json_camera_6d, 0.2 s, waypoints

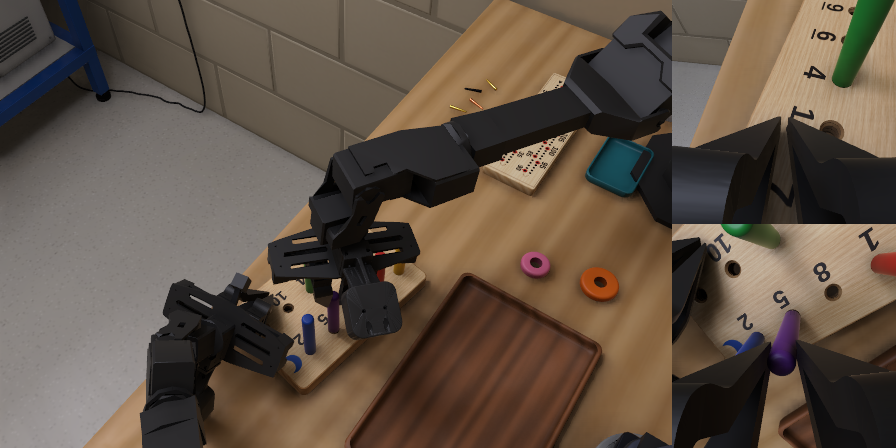R -2 85 773, -10 62 78, 96 -14 23, 14. L -87 95 848, 36 -18 92, 87 43 -26, 4. Camera 771, -1 -59 -81
{"right": {"position": [-0.002, 0.085, 0.773], "rotation": [-0.251, -0.776, 0.579, 0.963, -0.139, 0.230], "gripper": 0.014}, "left": {"position": [-0.087, 0.095, 0.848], "rotation": [0.349, -0.886, -0.306, 0.866, 0.429, -0.256], "gripper": 0.004}}

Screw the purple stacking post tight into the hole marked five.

{"right": {"position": [-0.002, 0.085, 0.773], "rotation": [-0.070, -0.787, 0.613, 0.993, 0.006, 0.120], "gripper": 0.004}, "left": {"position": [-0.088, 0.096, 0.848], "rotation": [0.350, -0.885, -0.306, 0.865, 0.431, -0.257], "gripper": 0.004}}
